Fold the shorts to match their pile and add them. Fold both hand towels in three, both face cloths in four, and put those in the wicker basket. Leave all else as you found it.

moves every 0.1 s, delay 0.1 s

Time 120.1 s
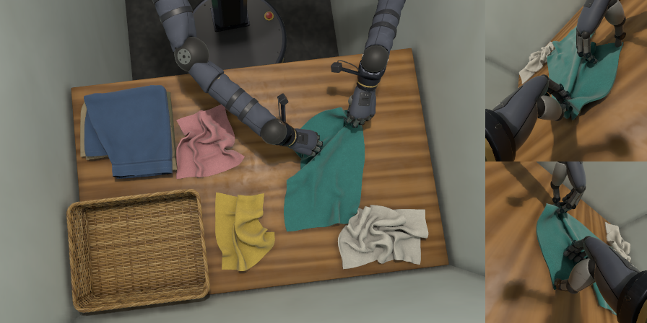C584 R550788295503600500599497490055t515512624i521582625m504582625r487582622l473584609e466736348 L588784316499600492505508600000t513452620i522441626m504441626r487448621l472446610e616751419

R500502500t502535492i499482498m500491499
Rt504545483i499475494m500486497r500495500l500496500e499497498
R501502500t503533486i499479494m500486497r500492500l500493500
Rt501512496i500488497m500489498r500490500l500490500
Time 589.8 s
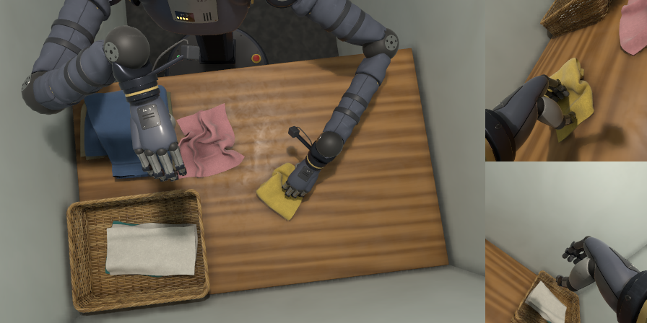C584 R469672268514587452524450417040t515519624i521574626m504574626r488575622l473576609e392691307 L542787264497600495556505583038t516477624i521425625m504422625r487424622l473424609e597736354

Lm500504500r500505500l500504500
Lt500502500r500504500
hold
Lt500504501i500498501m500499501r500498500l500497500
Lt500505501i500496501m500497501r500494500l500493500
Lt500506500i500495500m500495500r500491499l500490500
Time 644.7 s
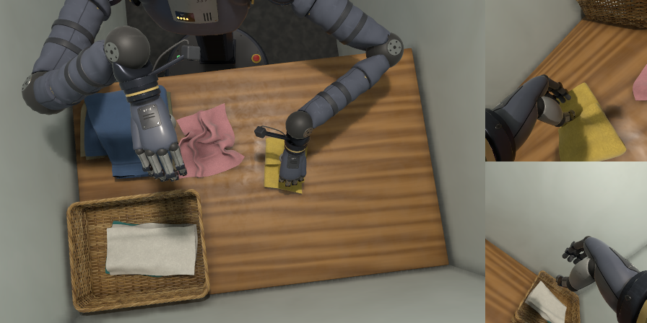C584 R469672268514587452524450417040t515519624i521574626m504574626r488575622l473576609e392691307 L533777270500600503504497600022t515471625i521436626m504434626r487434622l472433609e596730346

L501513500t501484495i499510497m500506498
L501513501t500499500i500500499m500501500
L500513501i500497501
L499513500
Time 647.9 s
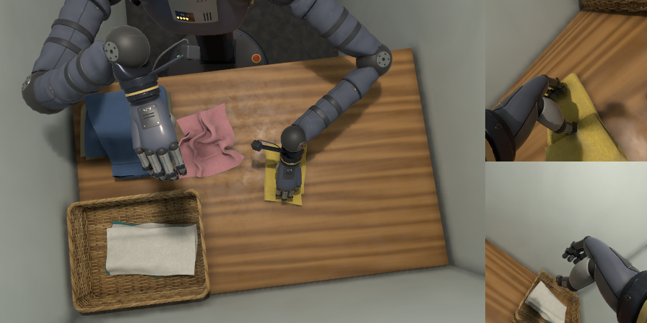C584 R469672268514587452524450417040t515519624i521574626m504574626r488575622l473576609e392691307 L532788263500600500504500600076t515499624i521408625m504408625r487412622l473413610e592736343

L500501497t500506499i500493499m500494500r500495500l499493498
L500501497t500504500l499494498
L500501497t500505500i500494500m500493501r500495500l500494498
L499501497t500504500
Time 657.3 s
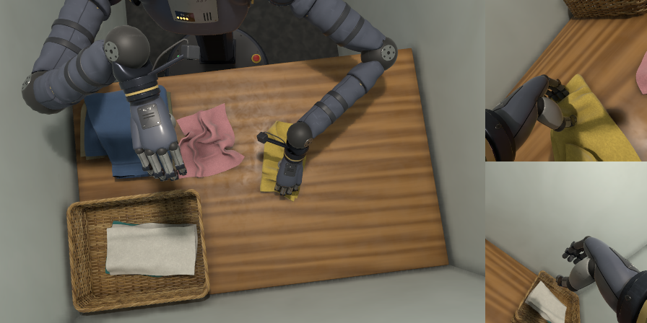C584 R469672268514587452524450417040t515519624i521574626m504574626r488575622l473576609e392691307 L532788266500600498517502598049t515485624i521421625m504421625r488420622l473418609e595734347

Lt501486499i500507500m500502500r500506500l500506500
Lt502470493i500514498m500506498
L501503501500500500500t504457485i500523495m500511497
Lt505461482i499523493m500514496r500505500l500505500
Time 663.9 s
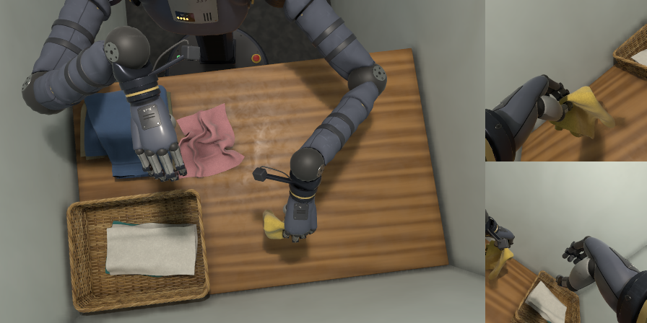C584 R469672268514587452524450417040t515519624i521574626m504574626r488575622l473576609e392691307 L531732232499598480503520598002t519455621i523435627m503440626r487447622l472446609e581719323

hold
hold
hold
hold
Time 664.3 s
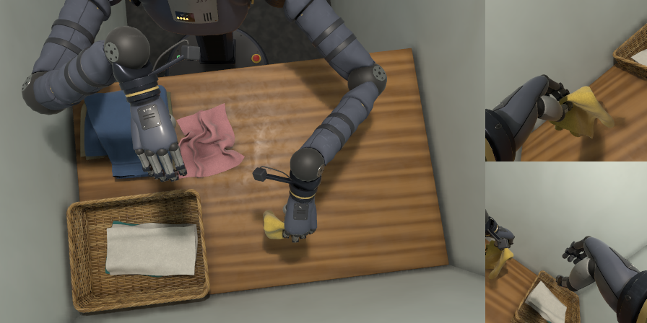C584 R469672268514587452524450417040t515519624i521574626m504574626r488575622l473576609e392691307 L531732232499598480503520598002t519455621i523435627m503440626r487447622l472446609e581719323

hold
hold
hold
hold
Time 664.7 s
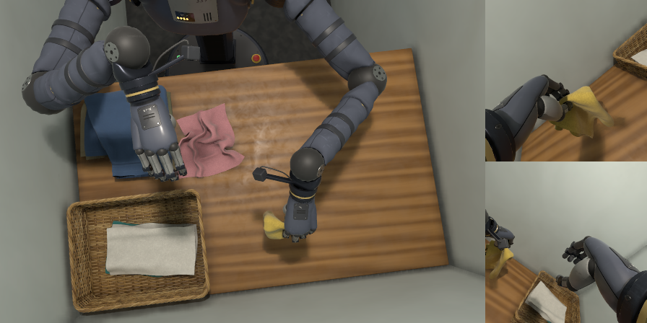C584 R469672268514587452524450417040t515519624i521574626m504574626r488575622l473576609e392691307 L531732232499598480503520598002t519455621i523435627m503440626r487447622l472446609e581719323

hold
hold
hold
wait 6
L501501494499499500500
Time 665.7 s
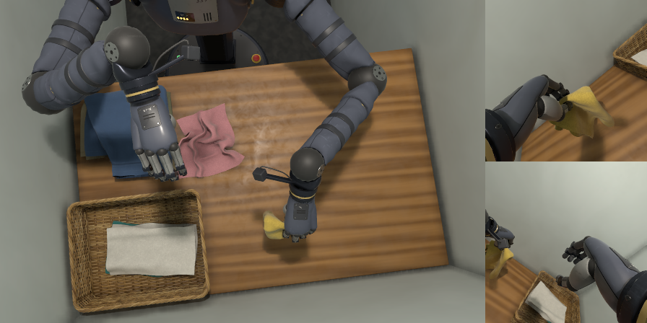C584 R469672268514587452524450417040t515519624i521574626m504574626r488575622l473576609e392691307 L531732232499598480503520598002t519455621i523435627m503440626r487447622l472446609e581719323

L501502486
L501505477498499500500e490498491
L502506470498499500500
L503507468498498500500
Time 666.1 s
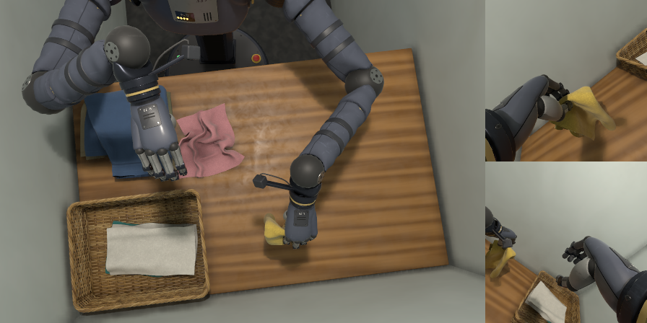C584 R469672268514587452524450417040t515519624i521574626m504574626r488575622l473576609e392691307 L531733226499598478502522598002t519455621i523435627m503440626r487447622l472446609e578719321

L503507468497498500500
L503509469496498500500
L503511472496498500500m502515493
L502515483496498499500
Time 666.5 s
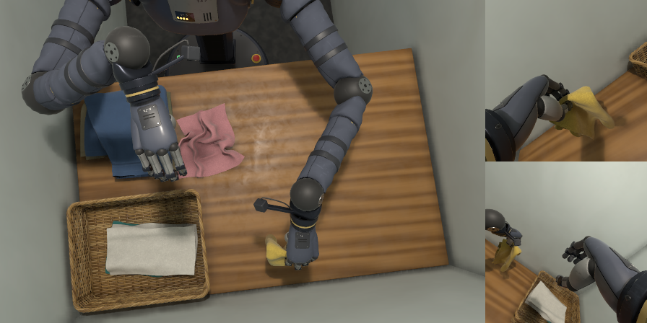C584 R469672268514587452524450417040t515519624i521574626m504574626r488575622l473576609e392691307 L533737212500597475500525597002t519455621i523435627m503440626r487447622l472446609e571720315

L500517494497498500500
L500517501497499500500
L500516504497500500500
L500516506
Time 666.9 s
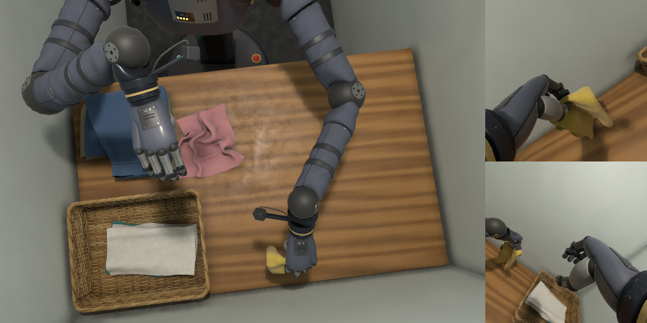C584 R469672268514587452524450417040t515519624i521574626m504574626r488575622l473576609e392691307 L533744208501596471498529596002t519454621i523435627m504439626r487447622l472446609e569723315

L500515509499499500500
L499513516
L500510523500500500500e517504513
L500507527
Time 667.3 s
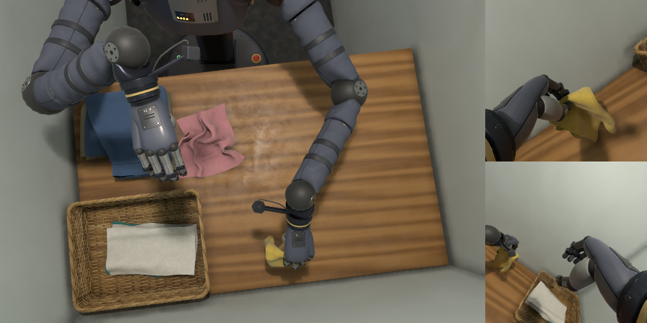C584 R469672268514587452524450417040t515519624i521574626m504574626r488575622l473576609e392691307 L533750212501595469498531595002t519454621i523435627m504439626r487447622l472446609e572728319

L500505527501500500500
L499505527
L499504527501500500500
L499505527
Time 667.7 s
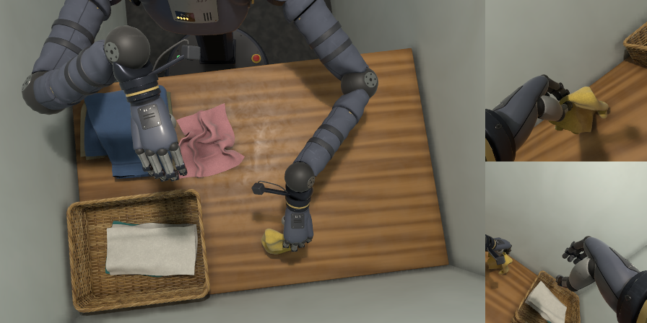C584 R469672268514587452524450417040t515519624i521574626m504574626r488575622l473576609e392691307 L533753224501595470498530595002t519454621i523435627m504439626r487447622l472446609e580729325

L500504527501500500500
L500505528
L499505527502500500500
L499507525
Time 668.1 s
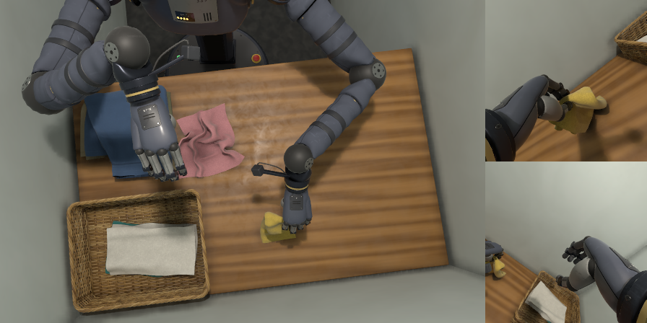C584 R469672268514587452524450417040t515519624i521574626m504574626r488575622l473576609e392691307 L533755235501596471498529596002t519454621i523435627m504439626r487447622l472446609e586730332

L499508524502500500500
L499509522503500500500e509498511
L500508520503500500500e508496509
L500509519503500500500
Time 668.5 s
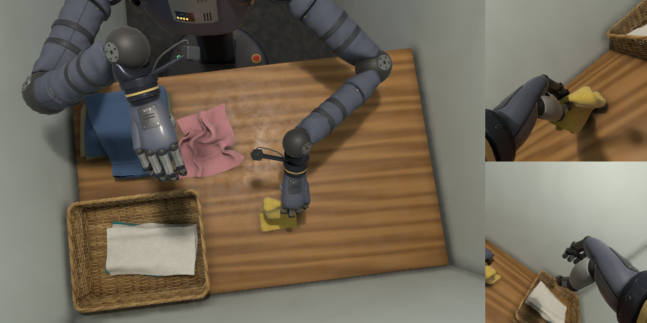C584 R469672268514587452524450417040t515519624i521574626m504574626r488575622l473576609e392691307 L532758246501596474498526596002t519454621i523435627m504439626r487447622l472446609e590731338

L499510520504500500500
L499510519504500500500
L499511518504500500500
L500512517504500500500
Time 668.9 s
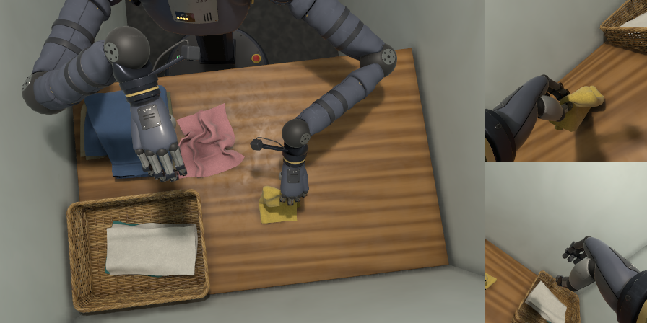C584 R469672268514587452524450417040t515519624i521574626m504574626r488575622l473576609e392691307 L532762254501598478498522598002t519455621i523435627m504440626r488447622l472446609e593730341

L500511517504500500500t503466478
L500510515503500500500
L499509514503500500500
L500509514
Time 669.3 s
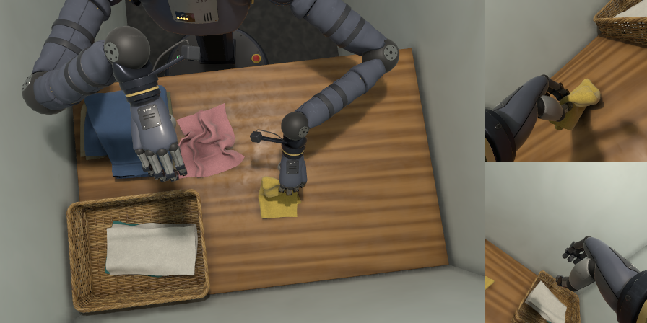C584 R469672268514587452524450417040t515519624i521574626m504574626r488575622l473576609e392691307 L532767262501599483498517599002t519455622i523435627m504440626r488447622l472446609e595731345

L499509514503500500500
L500510513503500501500
L500509512503500500500
L500508510
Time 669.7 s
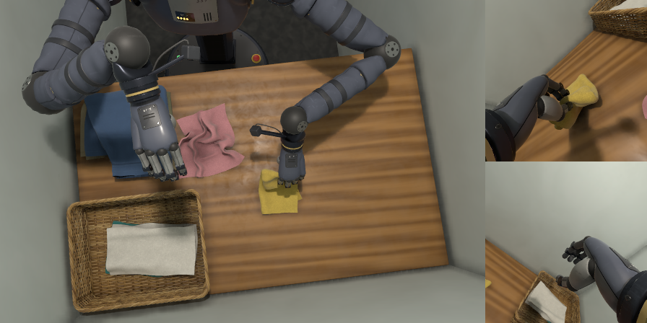C584 R469672268514587452524450417040t515519624i521574626m504574626r488575622l473576609e392691307 L532771268500599487498513599002t519455622i523436627m504440626r488447622l472446609e596731348

L499506507502500500500
hold
L500501501
hold
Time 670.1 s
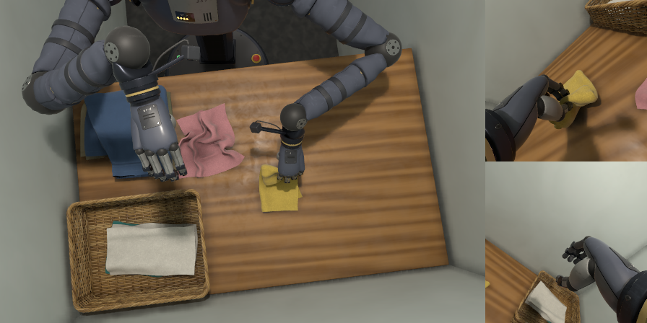C584 R469672268514587452524450417040t515519624i521574626m504574626r488575622l473576609e392691307 L532774271500599490498510599002t519455622i523436627m504440626r488447622l472446609e597731349

hold
L500498498
L500495494501499500500
L500494490
L500495487502499500500
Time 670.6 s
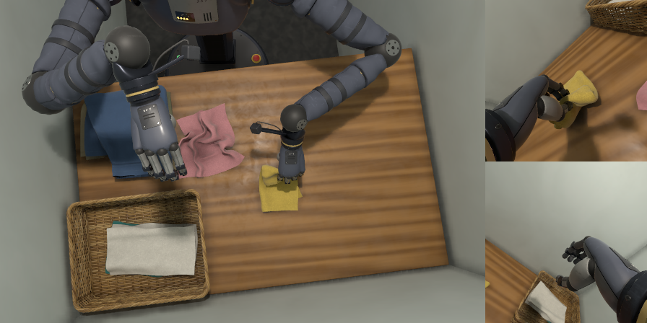C584 R469672268514587452524450417040t515519624i521574626m504574626r488575622l473576609e392691307 L532773270500600490498510599002t519455622i523436627m504440626r488447622l472446609e596731348

L500496485502499500500
L500497484502499500500
L501500485501499500500
L500502485
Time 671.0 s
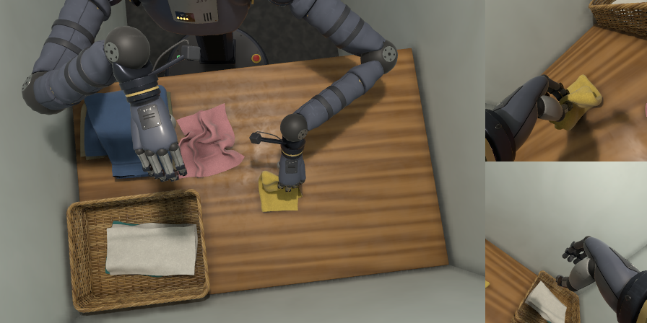C584 R469672268514587452524450417040t515519624i521574626m504574626r488575622l473576609e392691307 L532772264500600493497507600002t519455622i523436627m504440626r488447622l472446609e594732343

L501503485500499500500e494500491
L500504485501499500500
L501505486
L500505486i496531487
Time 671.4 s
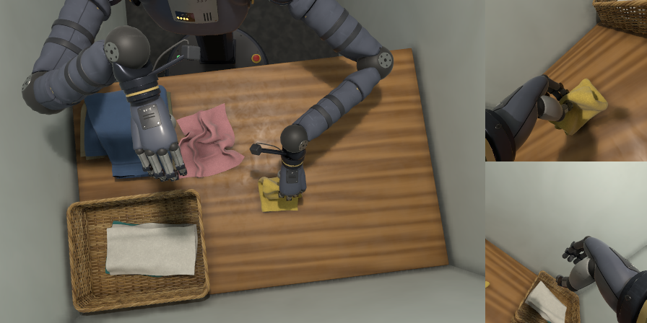C584 R469672268514587452524450417040t515519624i521574626m504574626r488575622l473576609e392691307 L532773257500600494495506600002t519455622i523436627m504440626r488447622l472446609e591732340

L501506486500499500500
L501507486
L500507486501499500500t503465478r500501500
L500508487i496531486
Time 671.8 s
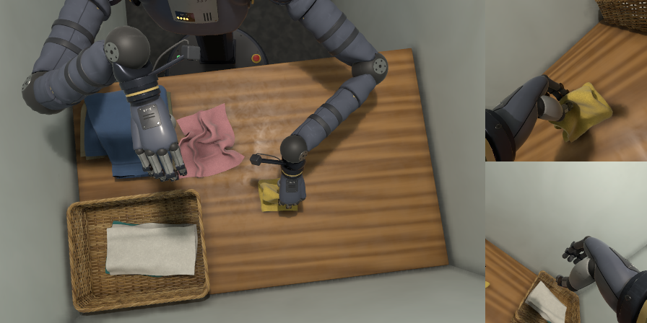C584 R469672268514587452524450417040t515519624i521574626m504574626r488575622l473576609e392691307 L533776251500600495495505600002t519455622i523436627m504440626r488447622l472446609e588734336

L500509488501499500500t503464477
L500510489r500501500l500501500
L500508491500499500500
L500506494m501515493
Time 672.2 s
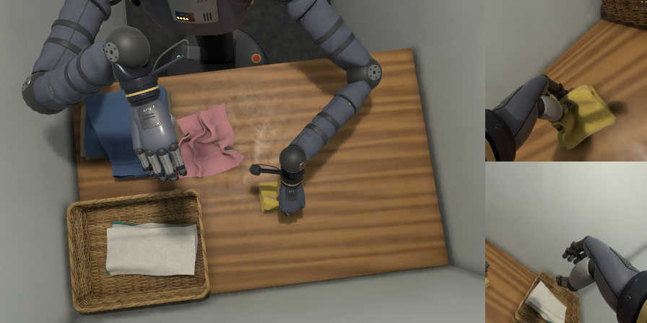C584 R469672268514587452524450417040t515519624i521574626m504574626r488575622l473576609e392691307 L533780246500600496494504600002t518455622i522436627m504440626r487448622l472446609e584736333

L500503497
L500501500
hold
hold
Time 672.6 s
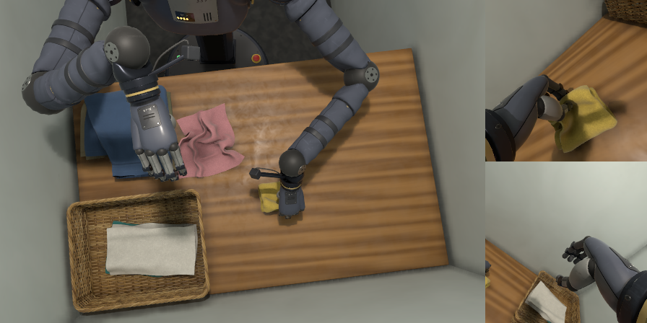C584 R469672268514587452524450417040t515519624i521574626m504574626r488575622l473576609e392691307 L533781244500600496493504600002t518455622i522436627m505440626r487448622l472447609e583737332

L500497500498500500500
L499494501496500500500
L499491502492500499500
L500489503490500499500
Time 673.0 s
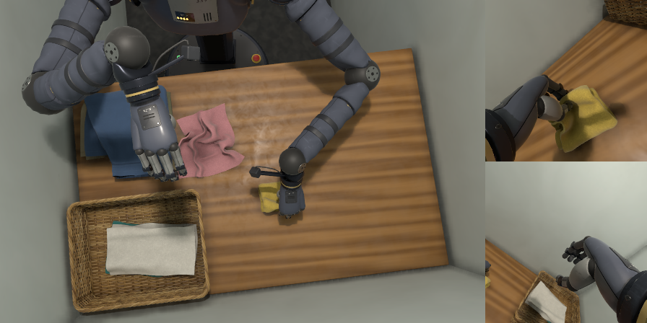C584 R469672268514587452524450417040t515519624i521574626m504574626r488575622l473576609e392691307 L533780244500600493493507600002t518455622i522436627m505440626r487448622l472447609e584737333

L500488504489500499500
L500489504488500499500
L499492503487500499500
L500496504488499499500e507502511
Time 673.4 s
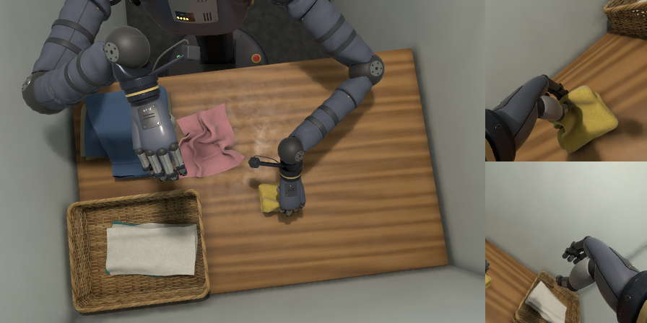C584 R469672268514587452524450417040t515519624i521574626m504574626r488575622l473576609e392691307 L533775245502597477493523597002t518455622i522436627m505440627r487448622l472447609e587737338

L500497505488500499500i498532486
L500498505487500499500
L499498505487500500500
L500499506488500500500
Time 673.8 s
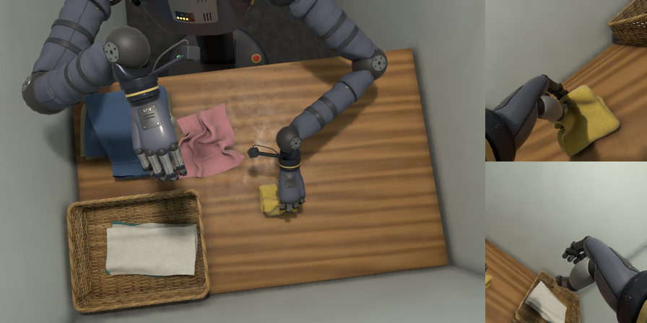C584 R469672268514587452524450417040t515519624i521574626m504574626r488575622l473576609e392691307 L533774246503591460494541591001t518454622i521435627m505440627r487448622l472447609e590739343

L500499507488500499500m500516492
L499500507488500499500
L499500506490500499500
L499500504493500499500
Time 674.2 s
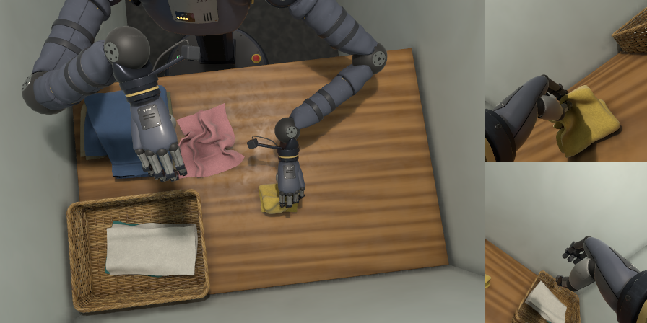C584 R469672268514587452524450417040t515519624i521574626m504574626r488575622l473576609e392691307 L532773248504583444494556583001t518453621i521435627m504439627r487448622l472447609e591742348

L500500502496499500500t504467478i499533485
hold
hold
hold
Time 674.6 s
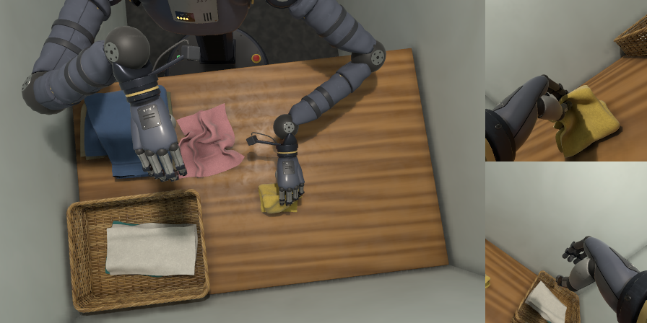C584 R469672268514587452524450417040t515519624i521574626m504574626r488575622l473576609e392691307 L532773249504579439494561579001t518453621i521435627m504439627r487448622l472447609e591744350

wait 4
L500500498499502500500
L501500496498503500500
L502501494498505500500
L501501493498507500500
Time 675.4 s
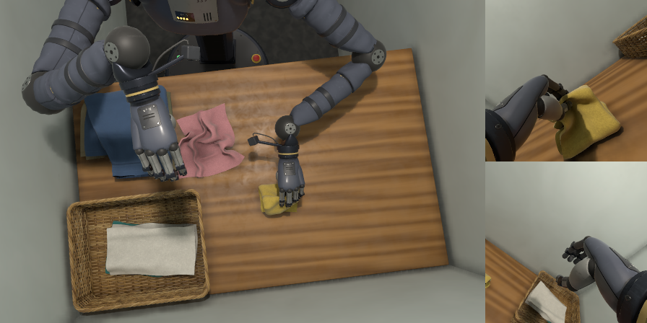C584 R469672268514587452524450417040t515519624i521574626m504574626r488575622l473576609e392691307 L532773248502578437497563578001t518453621i521435627m504439627r487448622l472447609e592744350

L501501492497508500500
L501502493497508500500
L502503495497509500500
L501503496497509500500
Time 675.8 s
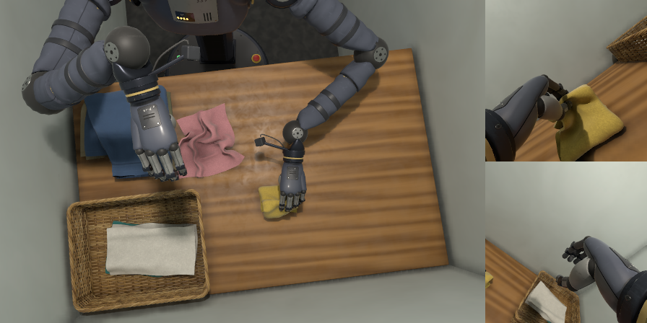C584 R469672268514587452524450417040t515519624i521574626m504574626r488575622l473576609e392691307 L533774245495576435506565576000t519453621i521435627m504439627r487448622l472447609e593743351

L501505498498506500500r500501500
L500507499
L500508500
L500508501
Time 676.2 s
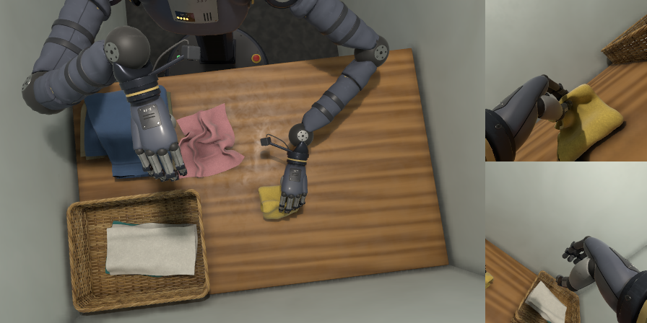C584 R469672268514587452524450417040t515519624i521574626m504574626r488575622l473576609e392691307 L533776244490574434511567573000t519452621i521435627m504440627r487449622l472447609e593743353

L500507501502499500500e499499498
L499507502504497500500e500497496
L499506504504496500500e500498497
L498505507504496500500
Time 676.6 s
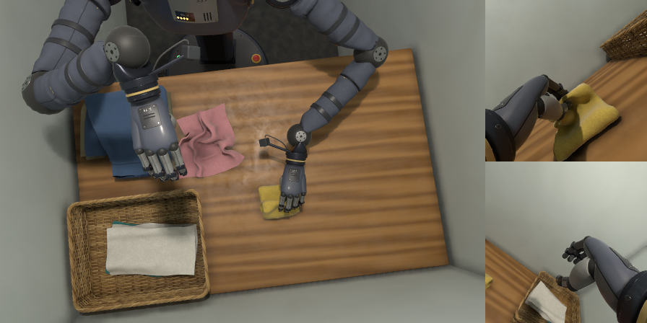C584 R469672268514587452524450417040t515519624i521574626m504574626r488575622l473576609e392691307 L533780244492577436509564576000t519453621i521435627m504440627r487449622l472447609e593743352

L499503508504497499500
L499503508504497499500
L500502506
L499501504502499500500
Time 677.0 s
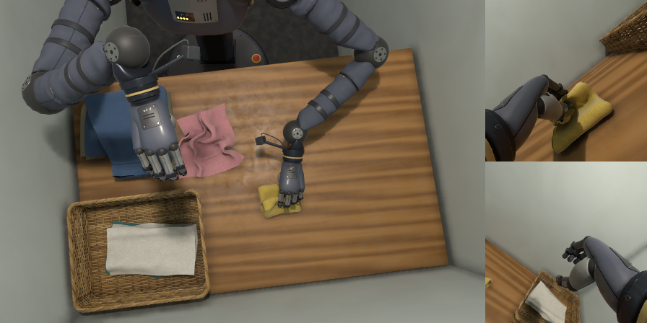C584 R469672268514587452524450417040t515519624i521574626m504574626r488575622l473576609e392691307 L532781248496580440506560580000t519453621i521435627m504440627r487449622l472447609e593743352

L500501503
hold
hold
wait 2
L500500500502499500500t502471482i498531487m501514493r500499500l500499500
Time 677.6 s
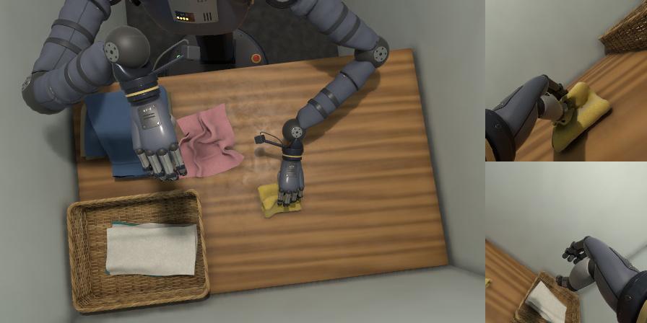C584 R469672268514587452524450417040t515519624i521574626m504574626r488575622l473576609e392691307 L532781249496581441506559581000t519453621i521435627m504440627r487449622l472447609e593743352

L500500501504499500500t499486493i499521492m500509495r500496500l500496500
L500499502505500500500t496511502i499504497m500497498r500492499l500488500
L500499502505500500500t495513503i499505498m500501498r500492500l500494500
L500499501505499500500t495522503i499497498m500492499r500486500l500488500
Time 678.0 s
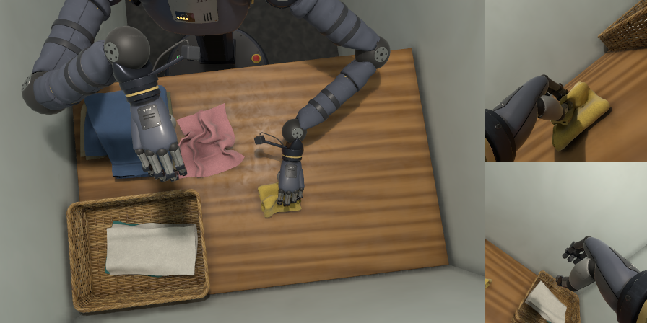C584 R469672268514587452524450417040t515519624i521574626m504574626r488575622l473576609e392691307 L532782249496584445505555583003t519455622i522435627m504439626r487445622l472443609e594741351

L499499501505499499500t496514502i500499499m500497500r500494500l501496500
L499499501505500499500t498520500i500490499m500490500r500490500l500490500
L500500502506500500500t499512500i500497500m500498500r500498500l500496500
L501500502506499500500t499517498i500491500m500492500r500491500l500490500
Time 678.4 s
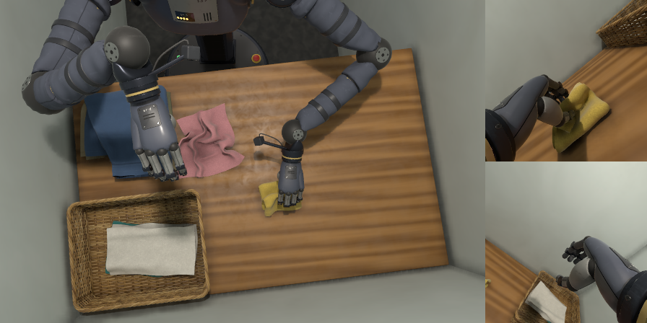C584 R469672268514587452524450417040t515519624i521574626m504574626r488575622l473576609e392691307 L532781250497587452505548587026t514474625i521434625m504433625r487434622l472433609e594739350

L500500502505499500500t500511499i500496501m500496500r500495500l500495500
L499499501505500500500t500513498i500493500m500492500r500492500l500492500
L499500501505500500500t501512499i500493500m500492500r500492500l500492500
L500500501505500499500t501510500m500494500
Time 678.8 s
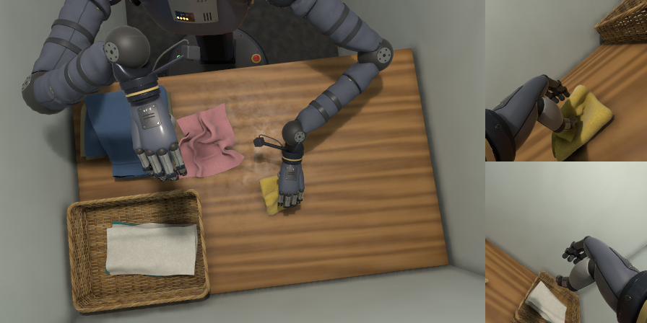C584 R469672268514587452524450417040t515519624i521574626m504574626r488575622l473576609e392691307 L532781251498591459504541591047t514488623i521426625m504426625r487426622l472424609e594737348

L500500502505499499500t501509500i500494500m500494500r500493500l501494500
L500499502505499500500t501506501i500496500
L500500501505500500500t501506500i500496500m500496500r500496500l500496500
L500500501505500500500t501503501i500497500
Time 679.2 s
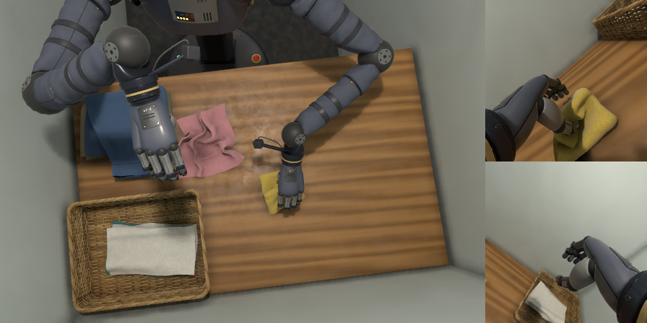C584 R469672268514587452524450417040t515519624i521574626m504574626r488575622l473576609e392691307 L532781252499594466504534594063t515496623i521419625m504418625r487417622l473415609e593736346

L500499501505499500500t501501500
L500499501505499500500t500499501
L500499501505500500500t500498500
L500496501t500497500
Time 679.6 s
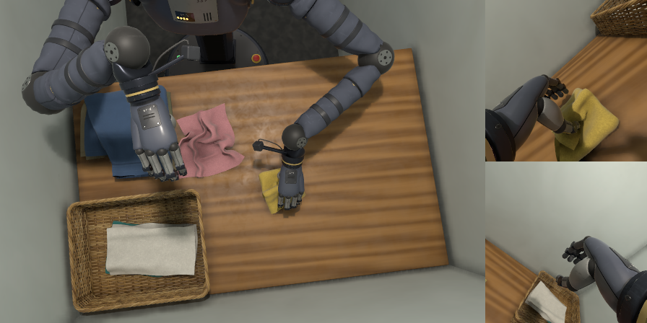C584 R469672268514587452524450417040t515519624i521574626m504574626r488575622l473576609e392691307 L532781252499596473503527596066t515497624i521416625m504416625r487415622l472413609e593735344

L500492501t500497500
L501487501t500497500
L501484501t500497500
L501483502e503490499
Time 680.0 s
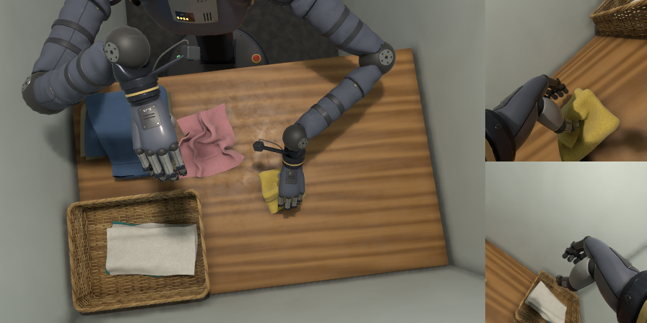C584 R469672268514587452524450417040t515519624i521574626m504574626r488575622l473576609e392691307 L532778253499597476503524597063t515493624i521416625m504416625r487415622l472413609e593733344

L500483504
L500483505
L502483507
L503484514498499500500
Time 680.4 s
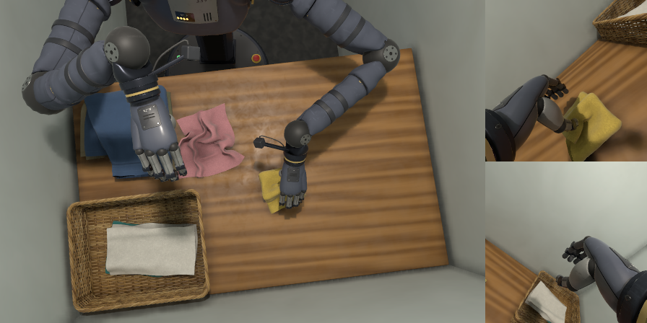C584 R469672268514587452524450417040t515519624i521574626m504574626r488575622l473576609e392691307 L533771254499597476503524597061t515491624i521416625m504416625r487415622l472413609e595729344

L505485521495498500500
L507488527494498500500
L507491531494499500500
L507495534495499500500
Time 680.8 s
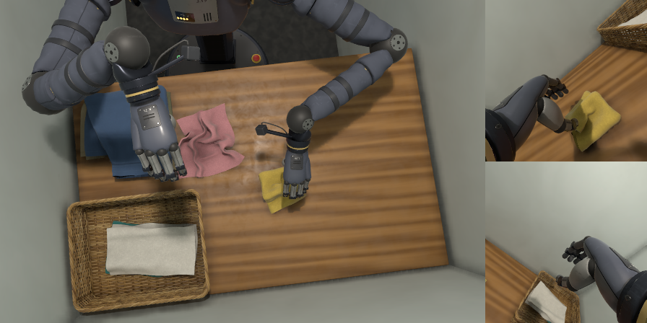C584 R469672268514587452524450417040t515519624i521574626m504574626r488575622l473576609e392691307 L535764262499595470501530595061t515491624i521416625m504416625r487415622l472413609e599726351

L507496533496499500500
L506497527497499500500
L504499519498500500500
L502500510
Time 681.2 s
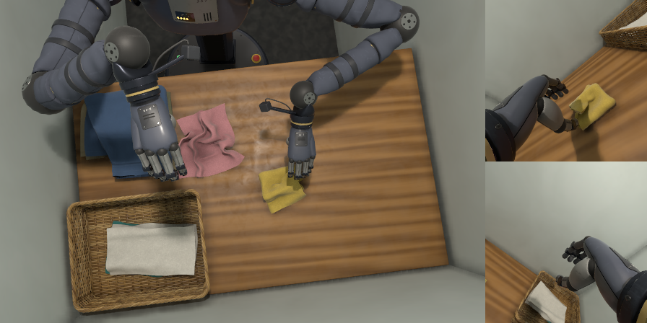C584 R469672268514587452524450417040t515519624i521574626m504574626r488575622l473576609e392691307 L538762276500593463500537593061t515491624i521416625m504416625r487415622l472413609e605721363

hold
hold
hold
L500502494503499500500t500501500i500498500m500498500r500498500l500499500
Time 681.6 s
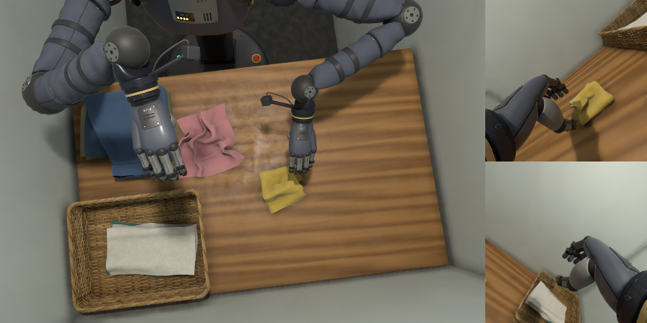C584 R469672268514587452524450417040t515519624i521574626m504574626r488575622l473576609e392691307 L538762278500593463500537593061t515491624i521416625m504416625r487415622l472413609e605719365

L499505488507498500500t500503500i500496500m500496500r500496500l500497499
L498508482511497501500t500504500i500496500m500495500r500495500l500496499
L497509478514496501500m500497500r500497500l500498499e488509469
L496510477516496501500t500505500i500495500m500495500r500495500l500496499
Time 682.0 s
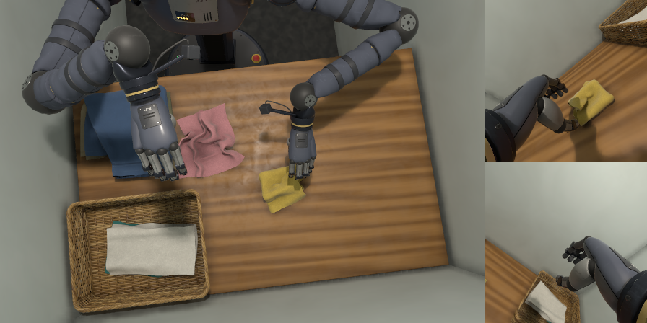C584 R469672268514587452524450417040t515519624i521574626m504574626r488575622l473576609e392691307 L538764274500596472497528596066t515494624i521412625m504413625r487412622l472410609e603723359

L497510477516496501500t500503500i500497500m500497500r500498500l500498499
L497510479515495502500t500506500i500494500m500494500r500494500l500495498
L497509482515495502500t500503500i500498500m500498500r500498500l500498499
L498509484515496501500t500507500i500493500m500493500r500493500l500495498
